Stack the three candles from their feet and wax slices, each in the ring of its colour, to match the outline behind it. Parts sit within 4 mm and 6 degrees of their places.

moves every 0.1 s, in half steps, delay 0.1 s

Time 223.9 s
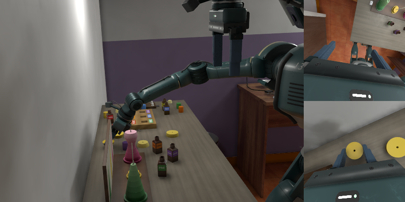C516 R446632559443582504507500600049e546564578 L541534423500600500490500600110e594506378

R502392496e505442519
R504388492e505442514
R508390481
R514396469
R522420450
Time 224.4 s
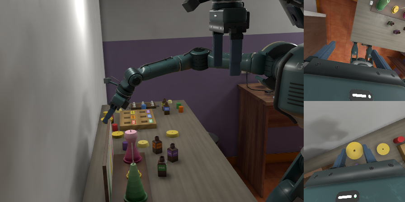C516 R447605558442582504507500600049e548550583 L541534423500600500490500600110e594506378

R530448431
R538476412
R544490400e491480479
R546498399e489482473
R547498398e487482467
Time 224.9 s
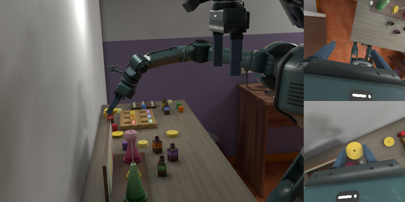C516 R455592538442582504507500600049e548542581 L541534423500600500490500600110e594506378

R547498398e484484459
R547498398e483488455
R547500398e482488448
R547504398
R544516403502498499500
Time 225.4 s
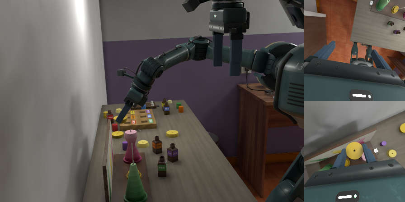C516 R468592511442582504507500600049e543538570 L541534423500600500490500600110e594506378

R540530414
R528534435
R519526460
R509516483
R504506495
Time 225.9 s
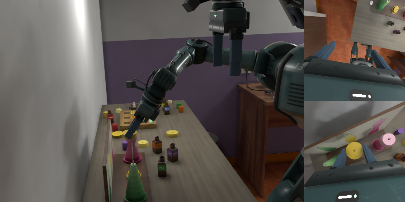C516 R477598491443582504506499600049e540540556 L541534423500600500490500600110e594506378

hold
hold
R500512500
R500526500
R501542502
R501552502e496520495
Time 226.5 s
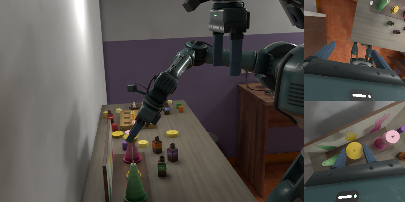C516 R478601490443582504506500600049e539542556 L541534423500600500490500600110e594506378

R500566500e494528489
R500578500e494538489
R500582500e495544491
R500576503e496540488
R500558500
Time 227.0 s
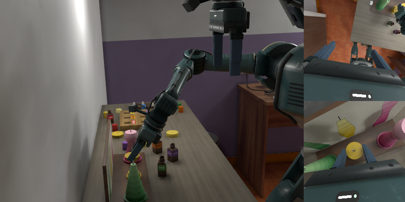C516 R478620490443582504506500600049e538551554 L541534423500600500490500600110e594506378

R500538500
R500518500
R500506500500502500510
R500502500
R500502500500500500500
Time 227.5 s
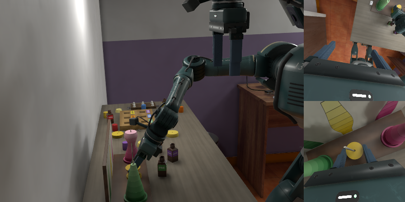C516 R478629490443582504506500600053e538556552 L541534423500600500490500600110e594506378

hold
hold
hold
R503482500
R503462500
R504434499
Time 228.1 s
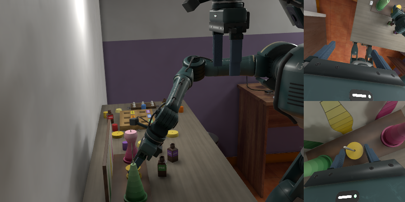C516 R478628490443582504506500600059e538555552 L541534423500600500490500600110e594506378

R507414502
R504402512
R501402524500502500509
R494422545e515454542
R485452565500502500500
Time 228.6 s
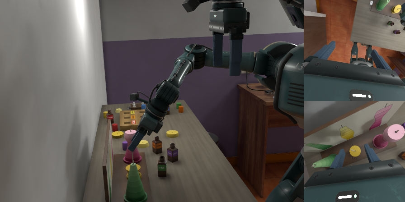C516 R479605493443582504507500600064e539544558 L541534423500600500490500600110e594506378

R476476587500504500500
R473494599500506500500
R471500603500506500500
R471502603500506500500
R471502603e527502555
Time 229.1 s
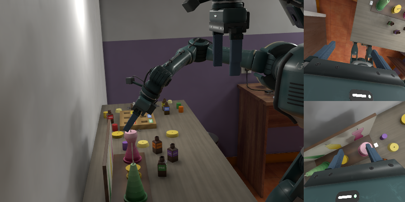C516 R473599516443582506511500599068e545541575 L541534423500600500490500600110e594506378

R471502603500504500500
R471498606500506500500
R471500606500506500500
R471500603500506500500
R471500603500506500500e520506530
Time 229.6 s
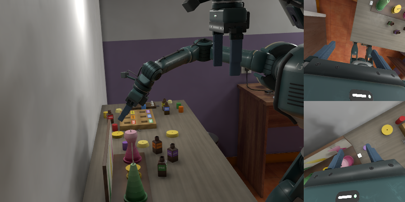C516 R465599543443582509515500599068e552543588 L541534423500600500490500600110e594506378

R471502603500506500500e520504525
R473508602e517510522
R475528598500504500500e509520515
R474546591500506500500
R477564578
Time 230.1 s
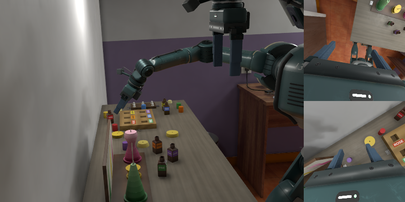C516 R458601571444582511520500598068e557546595 L541534423500600500490500600110e594506378

R480576569501504502500
R485582559501504502500
R487580548
R492564529
R497544512
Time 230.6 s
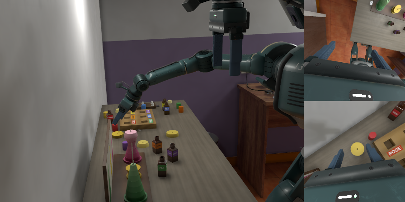C516 R453621589444582513523500597068e555556594 L541534423500600500490500600110e594506378

R500522503
hold
R500500500
hold
R500502500500502500500
R495516496
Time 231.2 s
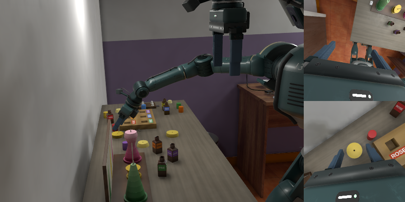C516 R452627590444582513523500597068e555560592 L541534423500600500490500600110e594506378

R492532493e488514481
R494540495e487516480
R499540498
R500526500
R500512500
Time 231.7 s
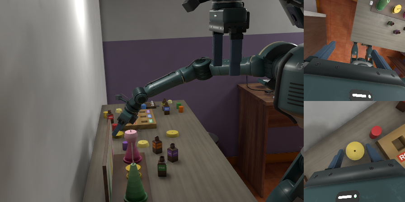C516 R451635589444582514524500597068e552563589 L541534423500600500490500600110e594506378

hold
hold
R500500500500500500485
hold
hold
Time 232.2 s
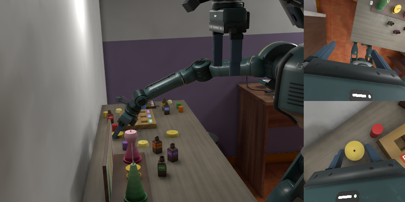C516 R451637589444582514524500597062e552564588 L541534423500600500490500600110e594506378

hold
hold
hold
R500484500
R500464500
R500434500
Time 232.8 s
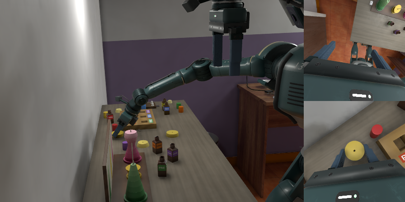C516 R451634589444582514524500597056e552564589 L541534423500600500490500600110e594506378

R500412497
R501400494
R503398485e510448513
R509406465
R514422446
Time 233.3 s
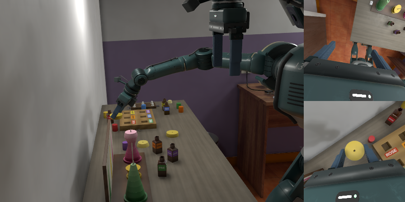C516 R452610587444582514524500597056e555553593 L541534423500600500490500600110e594506378

R519450427
R522474410
R526490399e491480485
R526494396
R528498395
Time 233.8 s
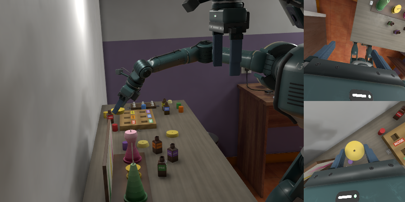C516 R458600565444582514524500597056e555545593 L541534423500600500490500600110e594506378

R528496395
R528496395
R526496396e475482454
R528498395e474484450
R529496397e472488444
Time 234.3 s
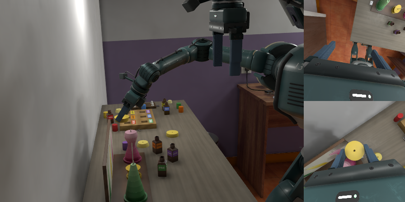C516 R465599537444582514524500597056e549542583 L541534423500600500490500600110e594506378

R529496397
R527494398
R526496396
R526496396
R527498401
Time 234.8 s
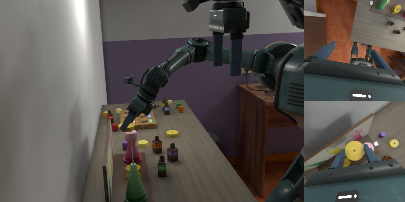C516 R473598509444582514524500597056e542540568 L541534423500600500490500600110e594506378

R526502409e485496425
R519502430
R512502453
R506502478
hold
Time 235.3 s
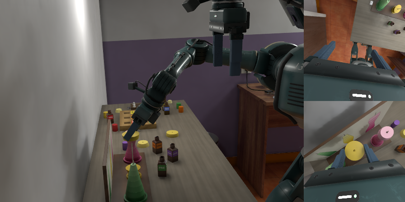C516 R478599490444582513524500597056e539539551 L541534423500600500490500600110e594506378

hold
hold
R500512500
R500524500
R500536500
R500544500
